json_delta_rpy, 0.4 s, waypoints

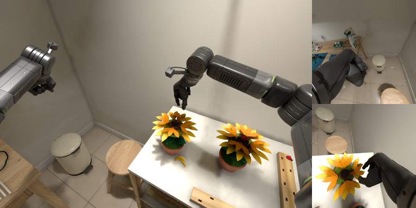R 519 -265 1057, -28 0 -96, 96 8 -28, 16, tips 15 25 124, 15 67 125, 6 44 74, -9 40 66, -21 39 60. L 730 276 1097, 31 -14 -94, -37 -93 2, 0, tips 21 -44 80, 18 -47 124, 6 -44 74, -10 -40 67, -22 -39 60. Base. Head -16 39. Camera 79 -25 1466, 74 -21 -64, -28 -96 0

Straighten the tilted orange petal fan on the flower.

{"right": {"position": {"x": -5.2, "y": 3.6, "z": -6.0}, "rotation": {"roll": 1.5, "pitch": -7.6, "yaw": 16.3}, "grip": 0.14, "thumb": {"thumb_x": 0.1, "thumb_y": 2.1, "thumb_z": 0.0}, "index": {"index_x": 0.0, "index_y": -1.7, "index_z": 0.0}, "middle": {"middle_x": -0.1, "middle_y": 0.1, "middle_z": 0.0}, "ring": {"ring_x": -0.1, "ring_y": -0.6, "ring_z": -0.1}, "little": {"little_x": 0.2, "little_y": 0.0, "little_z": 0.1}}, "left": {"position": {"x": -0.3, "y": -0.3, "z": 0.4}, "rotation": {"roll": 0.0, "pitch": -0.1, "yaw": 0.9}, "thumb": {"thumb_x": 0.6, "thumb_y": 0.2, "thumb_z": 0.3}, "index": {"index_x": -0.1, "index_y": -0.3, "index_z": 0.3}, "middle": {"middle_x": -0.2, "middle_y": -0.1, "middle_z": 0.9}, "ring": {"ring_x": 0.0, "ring_y": 0.0, "ring_z": -0.1}, "little": {"little_x": 0.0, "little_y": 0.0, "little_z": -0.1}}, "base": {"forward": 0.0, "left": 0.0, "turn_left": 0.1}}
